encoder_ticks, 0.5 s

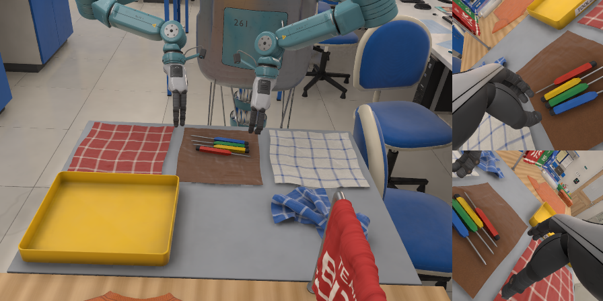R joints 79 58 -101 136 23 -67 79, 419 -179 95, 8 1 -100, 97 23 8, 96, tips 15 -12 123, 21 106 124, 4 106 125. L joints 104 16 -121 118 51 -70 124, 418 33 83, -12 -11 -99, -98 -12 14, 29, tips 15 -25 124, 21 -69 125, 4 -68 125. Torso joints 308. Base. Camera 1446 62 685, -82 -8 -56, -13 99 5
2949,2713,903,3593,2306,1281,2952,96,15,-12,123,21,106,124,4,106,125,3230,2226,669,3387,2624,1250,3464,29,15,-25,124,21,-69,125,4,-68,125,308,0,0,2048

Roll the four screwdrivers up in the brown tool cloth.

2984,2685,842,3607,2333,1218,3049,96,15,-12,123,21,106,124,4,106,125,3230,2226,669,3387,2624,1250,3464,30,15,-24,124,22,-70,125,4,-68,125,308,0,0,2048
